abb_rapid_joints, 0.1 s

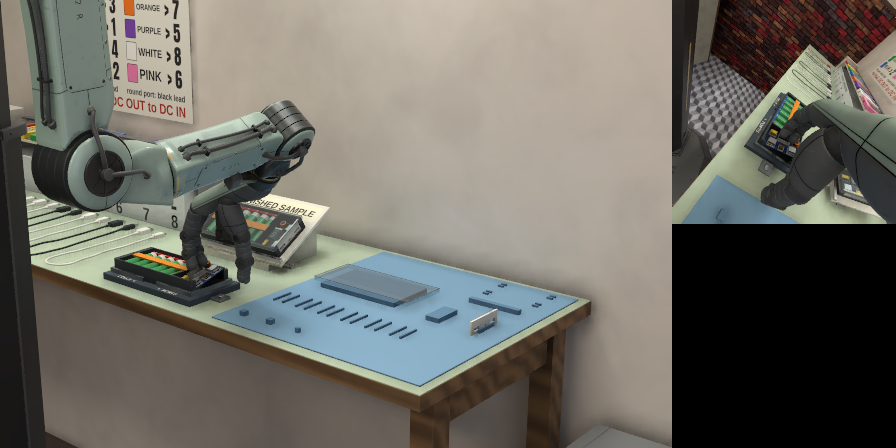R joints -60 -5 101 38 -98 -90, 130 337 54, -1 1 -100, -91 42 1, 84, tips 20 5 149, 31 108 150, 9 108 149, -14 48 80. Torso joints 800. Camera 739 -1201 596, -25 93 -28, 96 26 0
MoveAbsJ [-60.3,-4.5,100.5,38.0,-97.8,-90.2], vmax, fine, tool0;
g_MoveTo 84.1;
Set_thumb [19.7,4.6,149.0];
Set_index [30.8,108.1,149.9];
Set_middle [9.3,107.6,149.0];
Set_ring [-13.8,48.4,80.0];
Set_torso [800.4];

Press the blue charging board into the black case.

MoveAbsJ [-60.8,-4.6,100.0,37.1,-96.9,-89.8], vmax, fine, tool0;
g_MoveTo 84.8;
Set_thumb [19.9,4.4,148.9];
Set_index [30.8,107.6,150.0];
Set_middle [8.2,108.7,150.3];
Set_ring [-13.8,48.4,80.1];
